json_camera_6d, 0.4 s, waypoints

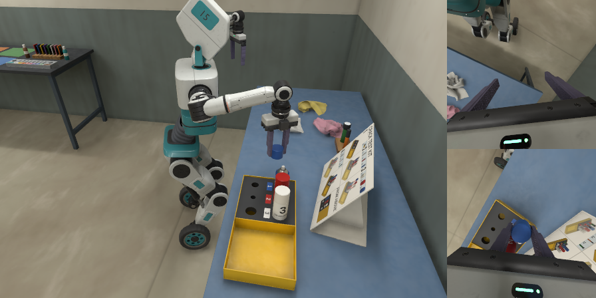R 211 10 1204, 2 82 57, 96 -18 23, 50. L 90 -564 1923, 2 82 57, -42 -51 75, 128. Base. Camera 888, -1 -82 -57
{"right": {"position": [0.211, 0.010, 1.204], "rotation": [-0.288, -0.539, 0.792, 0.957, -0.177, 0.228], "gripper": 0.050}, "left": {"position": [0.090, -0.564, 1.923], "rotation": [-0.907, 0.251, -0.338, -0.421, -0.510, 0.750], "gripper": 0.128}, "base": [0.000, 0.000, 0.000]}

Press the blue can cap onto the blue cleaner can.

{"right": {"position": [0.220, 0.026, 1.183], "rotation": [-0.289, -0.540, 0.791, 0.957, -0.175, 0.230], "gripper": 0.047}, "left": {"position": [0.090, -0.564, 1.923], "rotation": [-0.907, 0.251, -0.338, -0.421, -0.510, 0.750], "gripper": 0.128}, "base": [0.000, 0.000, 0.000]}
